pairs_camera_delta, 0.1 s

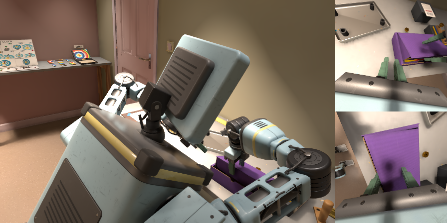R 289 233 987, 13 83 54, 75 -43 49, 56. L 160 167 1066, 64 61 47, 36 30 -88, 16. Base. Camera 700, 5 -91 -40

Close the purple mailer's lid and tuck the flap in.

R: position x=-1 y=+8 z=+3 rotation rx=+1.9 ry=+1.1 rz=-2.3 grip=-1 | L: position x=+0 y=+0 z=+0 rotation rx=+0.0 ry=+0.0 rz=+0.0 | base forward=+0 left=+0 turn_left=+0.0
